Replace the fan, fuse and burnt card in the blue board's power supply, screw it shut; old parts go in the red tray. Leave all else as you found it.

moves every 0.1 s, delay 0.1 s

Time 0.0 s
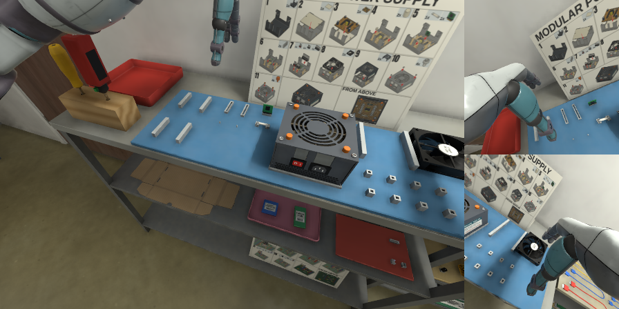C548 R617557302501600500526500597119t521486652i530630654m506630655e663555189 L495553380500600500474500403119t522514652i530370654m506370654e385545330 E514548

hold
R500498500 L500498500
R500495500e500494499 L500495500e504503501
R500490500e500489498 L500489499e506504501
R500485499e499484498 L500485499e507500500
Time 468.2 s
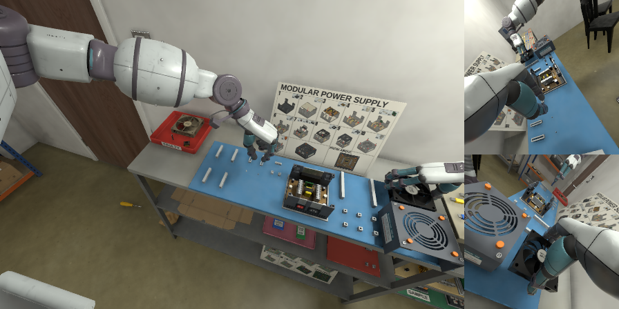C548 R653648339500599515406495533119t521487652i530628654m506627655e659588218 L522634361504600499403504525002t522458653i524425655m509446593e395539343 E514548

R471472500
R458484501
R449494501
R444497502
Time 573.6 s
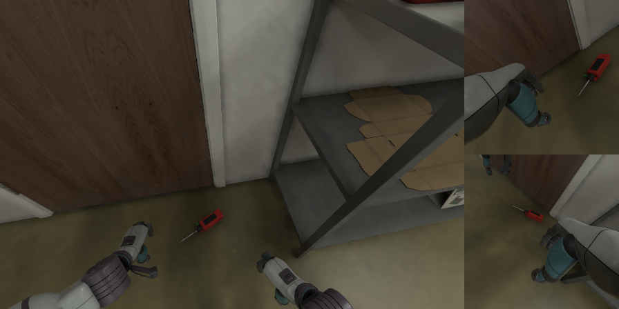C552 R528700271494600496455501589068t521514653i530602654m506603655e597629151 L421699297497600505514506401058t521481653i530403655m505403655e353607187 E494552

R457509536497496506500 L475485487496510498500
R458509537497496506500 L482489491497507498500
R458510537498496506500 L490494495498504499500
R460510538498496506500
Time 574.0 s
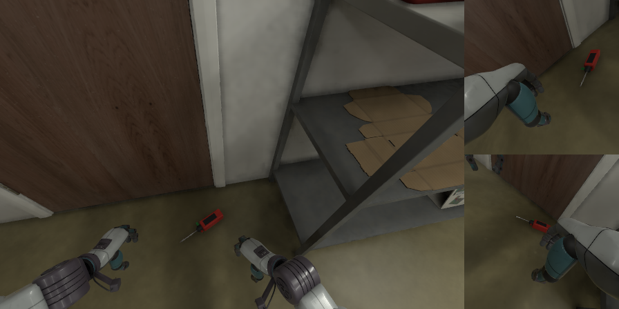C552 R510703286488599491449501586068t521514653i530602654m506603655e589642171 L410692291499600500499500400058t521481653i530403655m505403655e340586188 E494552

R461511539498497505500e473519546
R464511540498497504500e472516546
R467512542498498504500e484512553
R472514545499498503500e495508559
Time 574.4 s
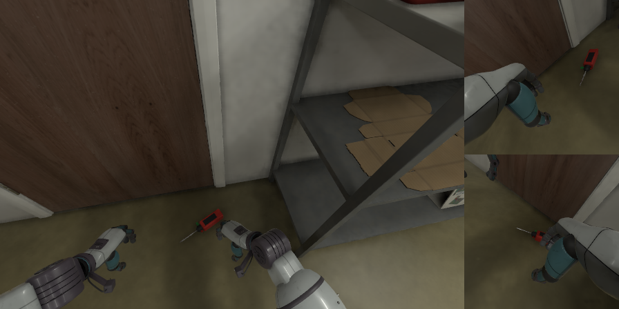C552 R492709304481597487445501583068t521514653i530602654m506603655e577652197 L409691291499600499498499400058t521481653i530403655m505403655e339584189 E494552

R476515547499499503500e491506556
R479516548e491502555
R482515546e496499554
R487514542e494497547
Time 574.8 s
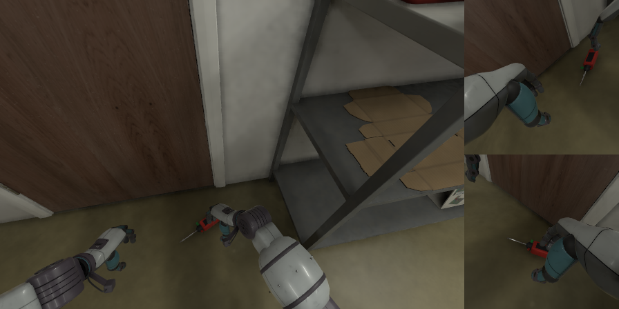C552 R483715323479597484443501582068t521514653i530602654m506603655e574653221 L409691291499600499498499400058t521481653i530403655m505403655e339584189 E494552

R491512533e491498533
R493508523e496497524
R498505512e502498514
hold
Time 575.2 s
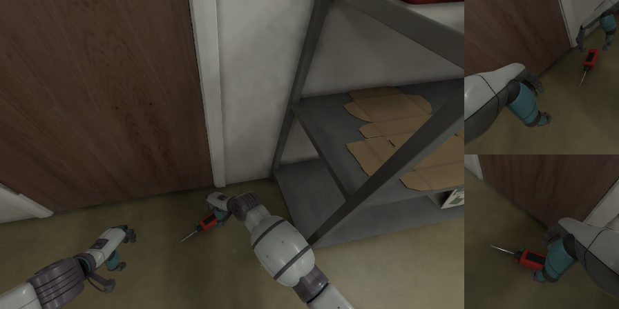C552 R479719336479597485444501583068t521514653i530602654m506603655e572652232 L409691291500600499498499400058t521481653i530403655m505403655e339584189 E494552

hold
hold
R499510502500498500500
R497521504500496500500
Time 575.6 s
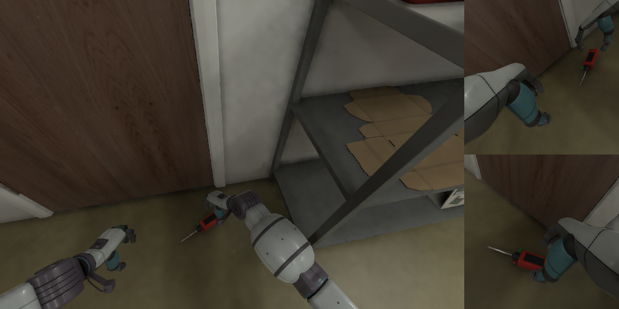C552 R479719336479597485444500583068t521514653i530602654m506603655e573652232 L409691291500600499498499400058t521481653i530403655m505403655e339584189 E494552

R496526503500496500500 L500500500
R495524500
R495521498501499500500e501498509
R496517498e507496512
